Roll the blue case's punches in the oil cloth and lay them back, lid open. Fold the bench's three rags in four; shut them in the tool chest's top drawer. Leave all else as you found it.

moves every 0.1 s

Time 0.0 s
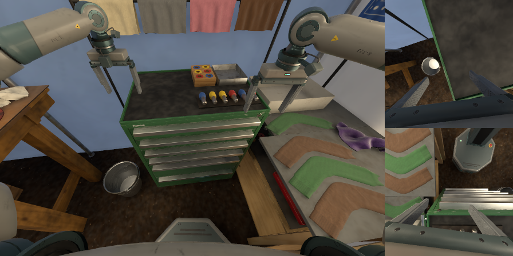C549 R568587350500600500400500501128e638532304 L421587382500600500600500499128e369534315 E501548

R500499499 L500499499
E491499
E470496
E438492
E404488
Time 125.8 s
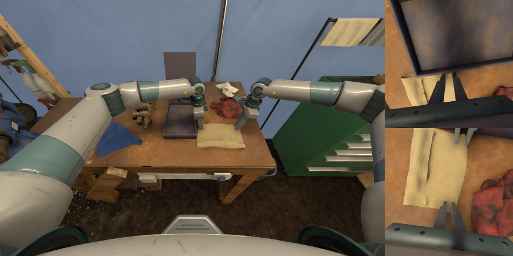C550 R562647373486599500500500600013e629555316 L511647376514599500500500600022e425571339 E500550

R499502493500500500493 L499502494500500500490
R500502494 L499502494500500500494
R500502494500500500495 L499502494500500500494
R500502494 L498502494
R499502493 L498502494500500500495
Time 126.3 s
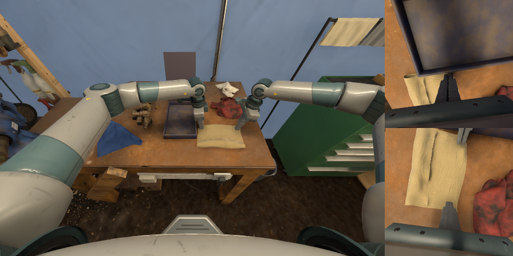C550 R562647371486599501500499600000e630555315 L511647374514599501500499600003e424571339 E500550

R499502493 L498502494
hold
L499503496
hold
R500503498
hold
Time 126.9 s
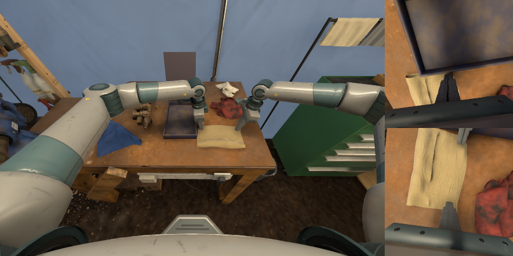C550 R562647370486599501500499600000e631555314 L511647372514599501500499600002e424571339 E500550

hold
R499499499
R499499498
R499498498499499499500
R499497498
hold
R499497499499500500500
hold
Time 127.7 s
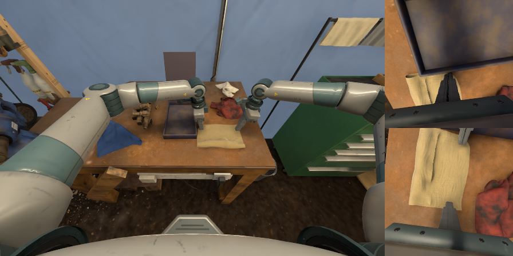C550 R562646370487599499499500600000e631555314 L511647372514599501500499600002e424571339 E500550

hold
hold
hold
R500499500500500499540
R500499501501500499540
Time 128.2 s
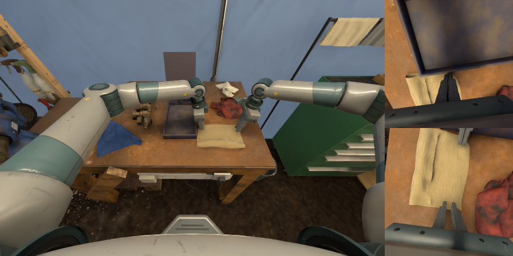C550 R562646370486599499500501600015e630555314 L511647372514599501500499600002e424571339 E500550

R501498502501500498531
R501498503501500498500
R501497504501500497500
R501497504500501497500
R501497504500501497500
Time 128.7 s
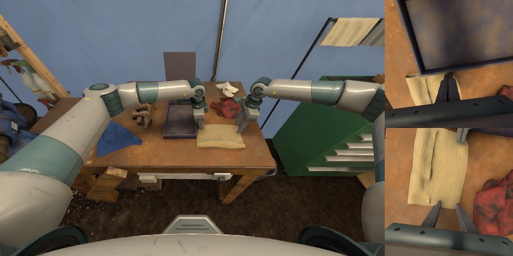C550 R563645371490599500500500600046e629554315 L511647372514599501500499600002e424571339 E500550

hold
R500498502501500498500
hold
R499499500
hold
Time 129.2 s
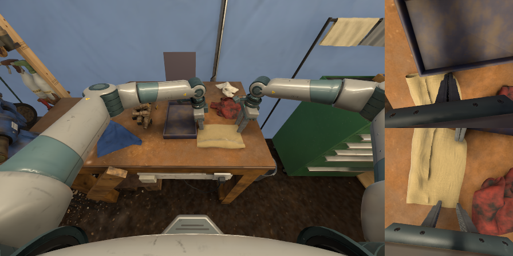C550 R563645372492600501500500600046e628554316 L511647372514599501500499600002e424571339 E500550

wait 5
R498500501
R497500502
R496501504499500499500
R495501505
R495502505
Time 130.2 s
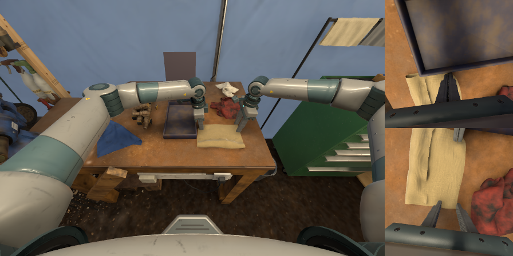C550 R562646373492600500500500600046e627554318 L511647372514599501500499600002e424571339 E500550

R497502504
R498502502
R498502500
hold
hold
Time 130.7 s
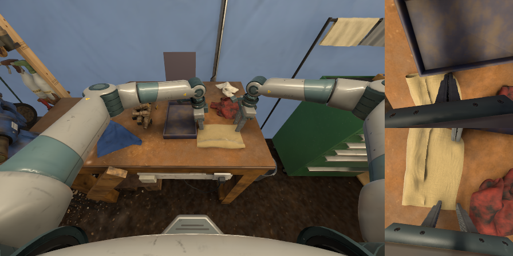C550 R561647375492600500500500600046e626555319 L511647372514599501500499600002e424571339 E500550

hold
hold
R499501499
R499502499
hold
hold
R499503499
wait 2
R499503498500500500490
R499502497500500500490
R499502495500500500490
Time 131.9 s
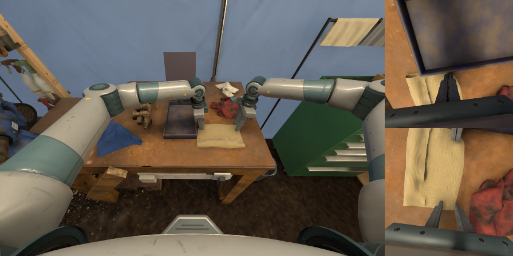C550 R561647375493600500500500600036e625555319 L511647373514599501500499600002e424571339 E500550

R500503494500500500490
R500503493500500500490
R500502493500500500490
R500503493500500500490
R500503494500500500492
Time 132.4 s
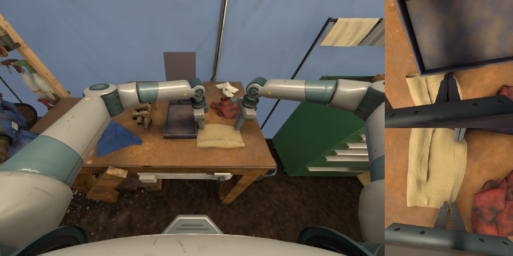C550 R561647373493600500500500600011e627555318 L511647372514599501500499600002e424571339 E500550

R500503494500500500495
R500502493
hold
R500503495499500500495
hold
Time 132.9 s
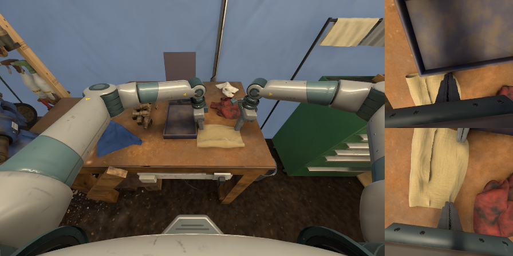C550 R561647371493600500500500600002e627555317 L511647372514599501500499600002e424571339 E500550

hold
hold
R500499497500500500500 L498499498
R500494496501500500500 L498494496501500500500
R500487494502500501500 L498487494502500500500
R500480493503500501500 L498479492503500500500
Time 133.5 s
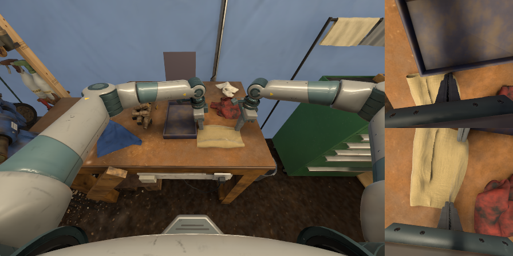C550 R561646370492600500500500600002e628554316 L511646371514599501500499600002e423570338 E500550

R500475490504500501500 L498475490504500500500
R500475488504500502500 L498474488505500500500
R499477487504500502500 L498475486506500500500
R499478486505500503500 L499476485506500500500
R499479485505500503500 L499478483507500500500
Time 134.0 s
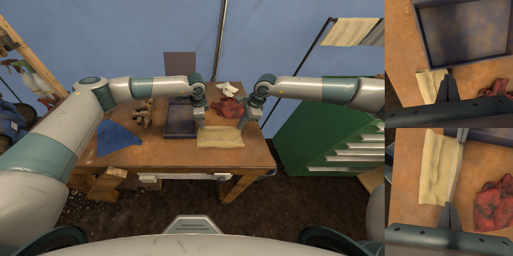C550 R562637366490599506500494600002e634550311 L511637367514599508500492600002e420565339 E500550

R499480483506500503500 L499479482507500500500
R499482480505500503500 L499481480507500500500
R499484479506500503500 L499484478507500500500
R499487478506499504500 L499486477508500500500
R499489477506499504500 L498488476508500500500
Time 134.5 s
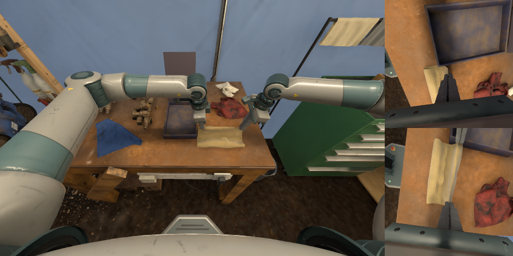C550 R562631360486598513500487599002e641549304 L511630361514598516500483599002e417560339 E500550

R498491477506499504500e517500479 L498491475508500500500
R498494476506499504500e517500478 L499494474509500500500
R498496475506499504500 L499497474509500500500
R499500475507499504500 L499500474509500500500
R499502475507499504500 L499502474509500500500
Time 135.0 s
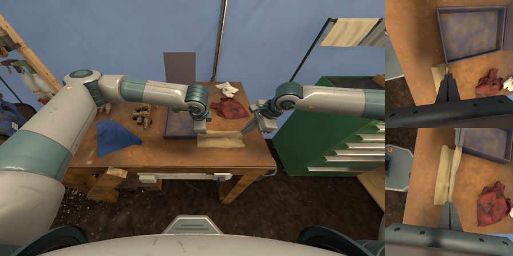C550 R561629352481596521500479598002e647550295 L511628352514595528500472596002e417560339 E500550

R499504475507499504500 L499505475509500500500
R498507476506499504500 L499508476509500500500
R498510478506499504500 L499511477509500500500
R499513479506499504500 L499514479509500500500
R499515481507499504500 L499516480509500500500
